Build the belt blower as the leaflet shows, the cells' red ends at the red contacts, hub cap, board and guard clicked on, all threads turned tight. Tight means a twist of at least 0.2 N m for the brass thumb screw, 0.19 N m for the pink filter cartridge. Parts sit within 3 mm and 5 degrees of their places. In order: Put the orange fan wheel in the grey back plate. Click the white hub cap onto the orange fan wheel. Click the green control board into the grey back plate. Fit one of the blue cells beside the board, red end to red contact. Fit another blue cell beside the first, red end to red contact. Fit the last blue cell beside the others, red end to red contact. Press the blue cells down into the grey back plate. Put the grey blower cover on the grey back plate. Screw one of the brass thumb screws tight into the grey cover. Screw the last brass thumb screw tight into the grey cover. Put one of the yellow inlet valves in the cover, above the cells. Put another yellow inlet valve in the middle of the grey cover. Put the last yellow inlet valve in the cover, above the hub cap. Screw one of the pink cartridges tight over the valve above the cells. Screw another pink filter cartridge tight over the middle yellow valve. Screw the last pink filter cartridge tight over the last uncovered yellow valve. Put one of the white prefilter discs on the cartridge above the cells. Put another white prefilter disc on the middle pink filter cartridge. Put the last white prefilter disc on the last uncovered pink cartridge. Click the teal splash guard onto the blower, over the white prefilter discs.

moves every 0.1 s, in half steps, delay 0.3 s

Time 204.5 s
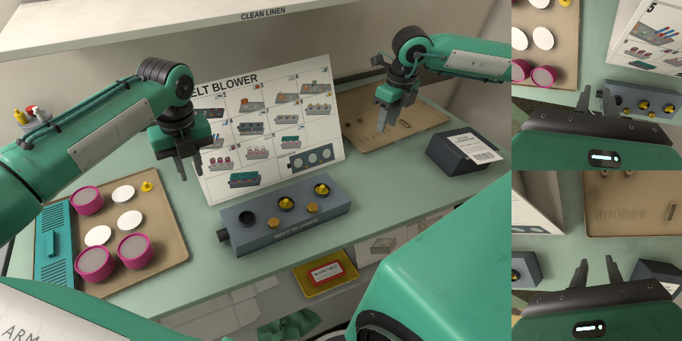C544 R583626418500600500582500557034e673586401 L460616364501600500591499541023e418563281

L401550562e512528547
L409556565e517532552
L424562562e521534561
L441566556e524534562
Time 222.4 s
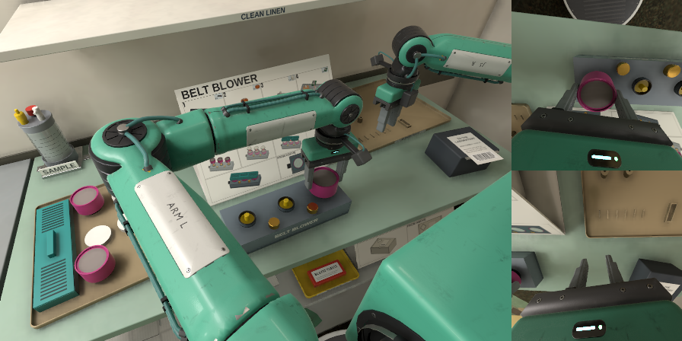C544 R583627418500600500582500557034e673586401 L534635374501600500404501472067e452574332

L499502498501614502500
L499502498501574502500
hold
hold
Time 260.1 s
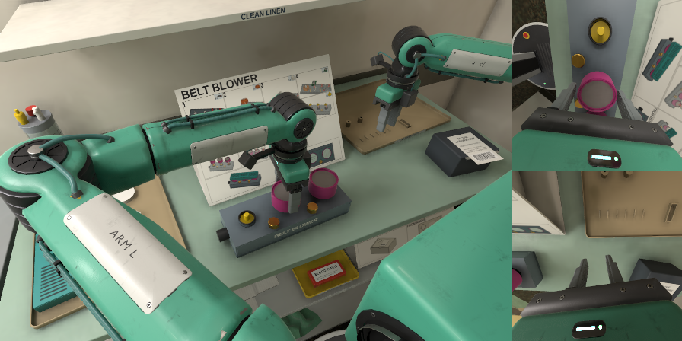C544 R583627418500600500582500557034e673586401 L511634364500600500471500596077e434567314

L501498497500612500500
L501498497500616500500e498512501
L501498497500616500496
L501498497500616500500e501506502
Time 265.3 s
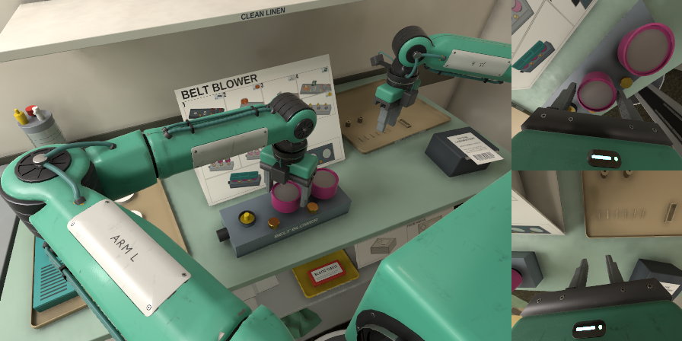C544 R584627418500600500582500557034e673586401 L511635364500600500591500458077e434571314

L501500497500384500500
L501498497502386499500
L498498496502384499500
L499498498500386500500e500492500
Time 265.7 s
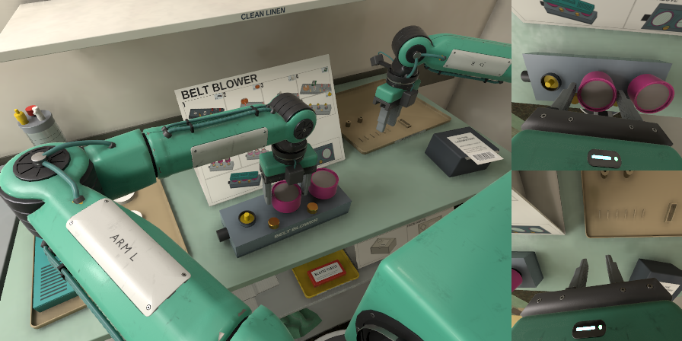C544 R583626418500600500582500557034e673586401 L511635364500600500592500539077e434570314

L499500498500386500500
L499498498502386499500
L498498496502392499500e498490496
L498498496500430500500
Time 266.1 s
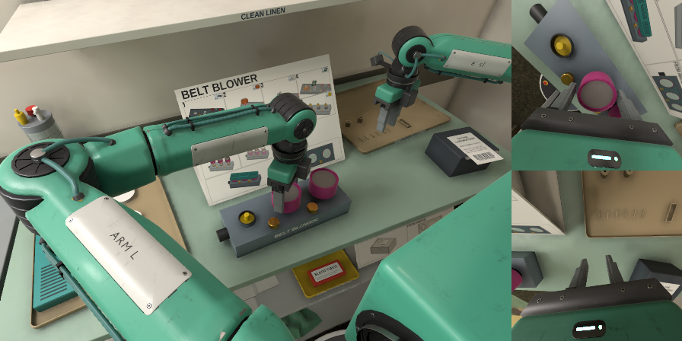C544 R583627418500600500582500557034e673586401 L511635364500600500533500594077e434569314

hold
L501498497500496500500
hold
hold
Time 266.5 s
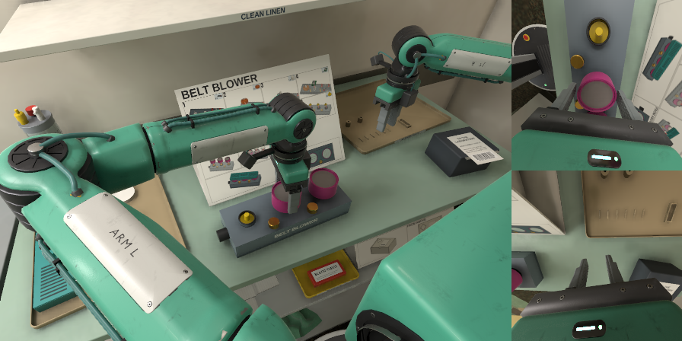C544 R583626418500600500582500557034e673586401 L511635364500600500474500596077e434567314

L499500498500546500486
L499500498500594500500
L499500498500616500500
L499500498500616500500e501508502
L499500498500614500495
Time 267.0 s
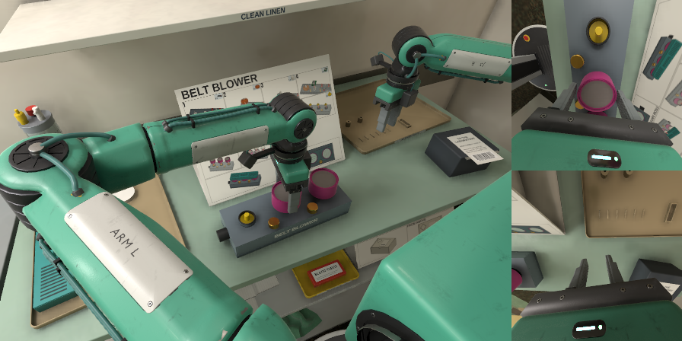C544 R583627418500600500582500557034e673586401 L511635364500600500483500598067e435567314

L499500498500614500500
L499500498500616500500e501510502
L499500498498616501500
L499500498498616501500
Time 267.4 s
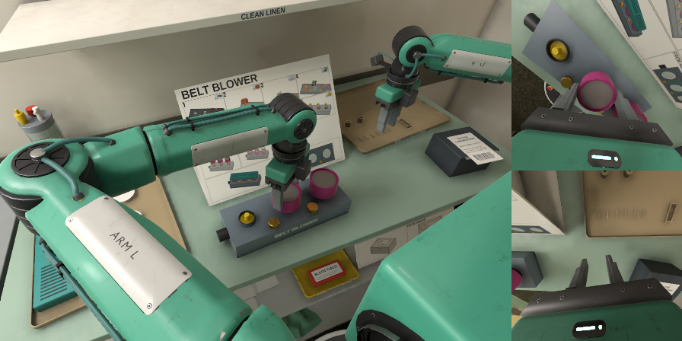C544 R583627418500600500582500557034e673586401 L511635364500600500553500585067e434569314

L498500496498614501500e501506502
L498500496500614500500
L498500496501614502500
L499500498501616502500e501502502
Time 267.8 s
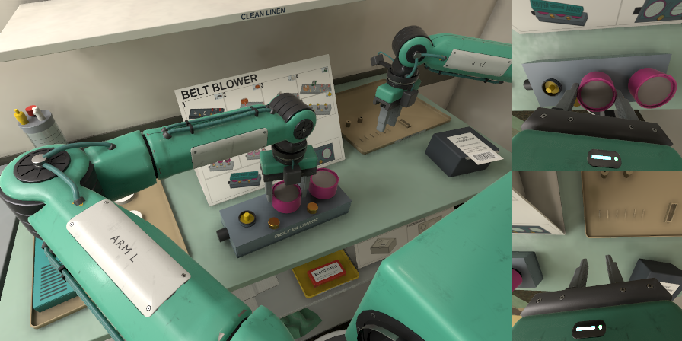C544 R583627418500600500582500557034e673586401 L511635364500600500598500517067e434571314

L499500498501616502500
L499500498501614502500
L499500498501614502500
L499500498501614502500e501502502
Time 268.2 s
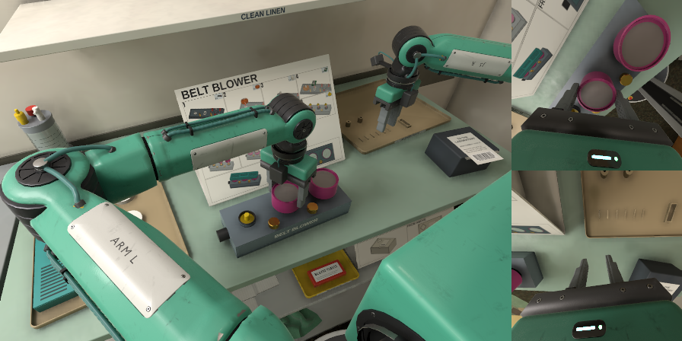C544 R584627418500600500582500557034e673586401 L511635364500600500579500439067e434572314

L499500498501616502500
L499500498501616502500
L499500498500616500500
L499500498500616500500e500500500
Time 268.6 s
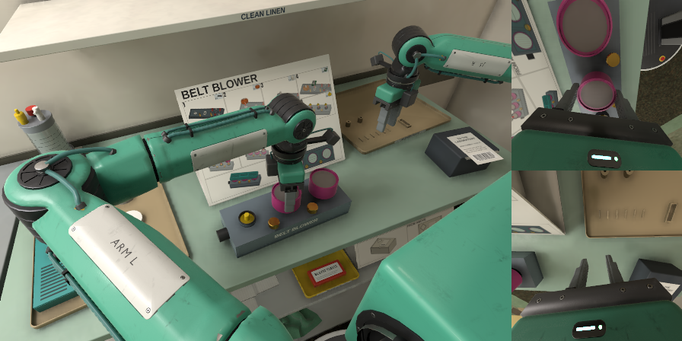C544 R583627418500600500582500557034e673586401 L511635364500600500499500400067e434573314

L499500498500610500500
L499500498500586500500
L499500498500556500500
L499500498500542500500
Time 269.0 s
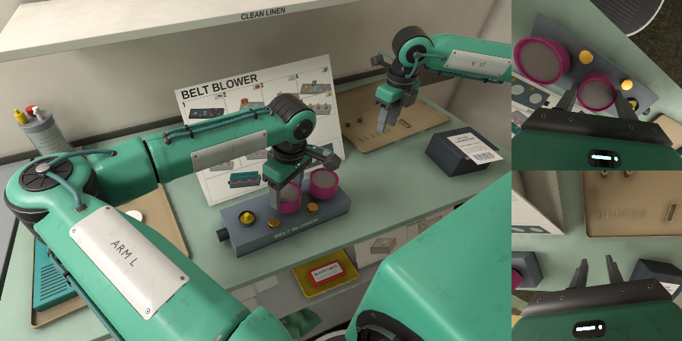C544 R583627418500600500582500557034e673586401 L511635364500600500425500434067e434574314

L499500498500538500500
L499500498501538502500
L499500498501542502500
L499500498500568500500e500496500
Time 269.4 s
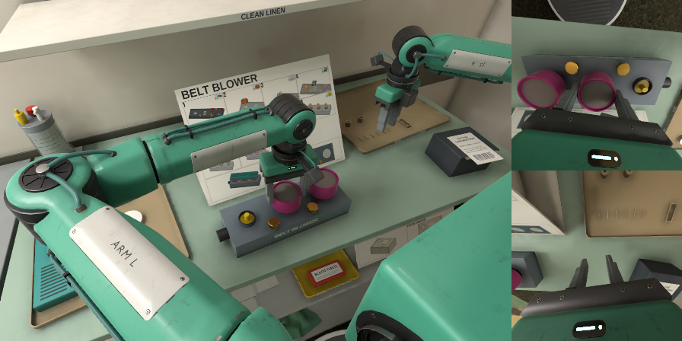C544 R583627418500600500582500557034e673586401 L511635364500600500403500477067e433575314

L499500498501596502500
L499500498501612502500
L499500498501608502500
L499500498501570502500
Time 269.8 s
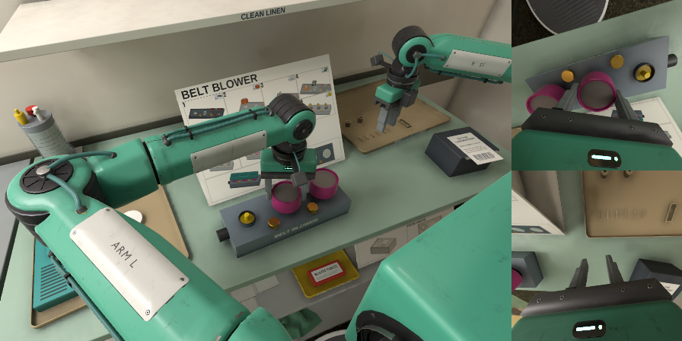C544 R583627418500600500582500557034e673586401 L511635364501600500401500513067e433575314

L499500498501526502500
hold
hold
L499500498501452502510e501494502
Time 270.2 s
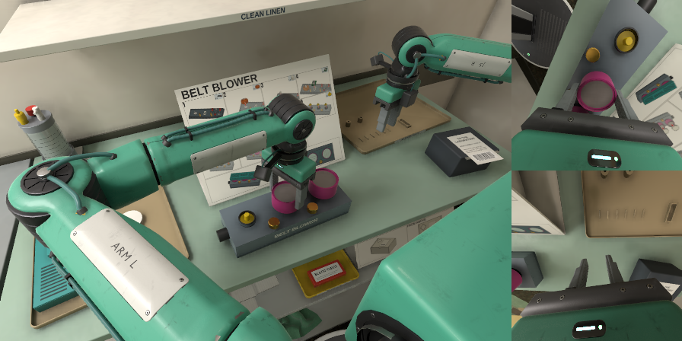C544 R583627418500600500582500557034e673586401 L511635364501600500430500571067e433576314

L499500498501402502500
L499500498501380502500
L501498497500378500500e504494503
L499498498502376499500
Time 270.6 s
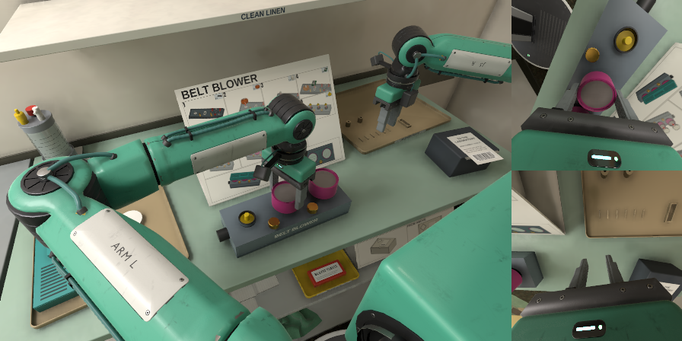C544 R583627418500600500582500557034e673586401 L511635364500600500425500566069e433576314

L498498496502376499500
L498498496500376500500e500496500
L501498497500378500500
L501498497500378500500
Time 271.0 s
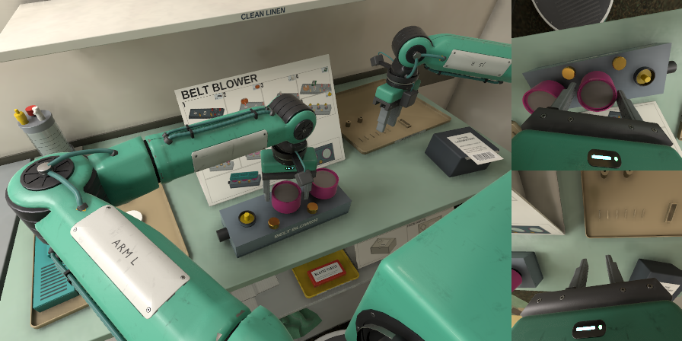C544 R584627418500600500582500557034e673586401 L511635364500600500401500484077e434575314

L501500497500378500500e500496500
L498500496500378500500
L499498498500376500500
L499496498502378499500
